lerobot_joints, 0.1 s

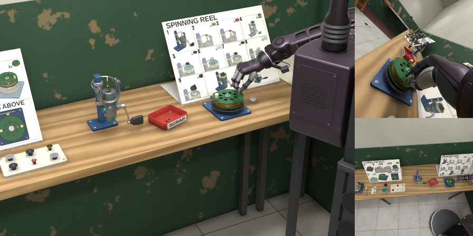R joints 94 73 -118 104 151 -23 -84, 482 -216 833, 27 28 -92, 44 82 37, 5, tips 13 30 104, 21 51 106, 5 46 105, -9 34 53, -18 34 47. Torso joints 566. Base. Camera -499 1139 1620, 60 -64 -48, -74 -68 -2
{"j1.pos": 93.7, "j2.pos": 72.8, "j3.pos": -117.7, "j4.pos": 103.8, "j5.pos": 150.7, "j6.pos": -22.9, "j7.pos": -83.8, "grip.pos": 7, "thumb_x.pos": 13.0, "thumb_y.pos": 30.2, "thumb_z.pos": 104.5, "index_x.pos": 20.6, "index_y.pos": 50.6, "index_z.pos": 106.0, "middle_x.pos": 5.1, "middle_y.pos": 45.6, "middle_z.pos": 104.7, "ring_x.pos": -8.6, "ring_y.pos": 33.8, "ring_z.pos": 52.9, "little_x.pos": -17.7, "little_y.pos": 33.6, "little_z.pos": 47.5, "t1.pos": 566.2, "forward.pos": 0.0, "left.pos": 0.0, "turn_left.pos": 0.0}

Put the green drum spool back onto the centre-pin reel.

{"j1.pos": 93.1, "j2.pos": 72.8, "j3.pos": -117.2, "j4.pos": 103.5, "j5.pos": 151.1, "j6.pos": -23.0, "j7.pos": -84.3, "grip.pos": 2, "thumb_x.pos": 13.9, "thumb_y.pos": 32.5, "thumb_z.pos": 103.9, "index_x.pos": 19.6, "index_y.pos": 47.7, "index_z.pos": 105.0, "middle_x.pos": 5.1, "middle_y.pos": 45.9, "middle_z.pos": 104.9, "ring_x.pos": -8.7, "ring_y.pos": 34.2, "ring_z.pos": 52.6, "little_x.pos": -17.2, "little_y.pos": 33.7, "little_z.pos": 47.5, "t1.pos": 566.2, "forward.pos": 0.0, "left.pos": 0.0, "turn_left.pos": 0.0}
